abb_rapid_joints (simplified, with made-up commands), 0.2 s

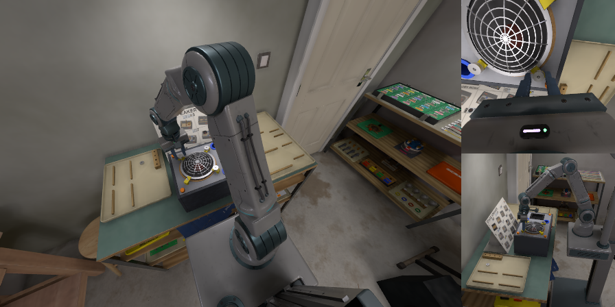R joints -6 22 15 111 -8 48 13, 497 141 1051, 1 0 -100, -20 98 0, 29. Torso joints 592. Base. Camera -7 118 1599, 58 -27 -77, -42 -91 0
MoveAbsJ [-6.0,22.0,14.5,110.8,-7.7,47.8,13.2], v10, fine, tool0;
g_MoveTo 29.3;
Set_torso [592.4];
Set_base [0.0,0.0,0.0];

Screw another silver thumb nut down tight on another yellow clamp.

MoveAbsJ [-1.0,22.7,20.6,111.0,-10.8,47.8,-12.6], v150, fine, tool0;
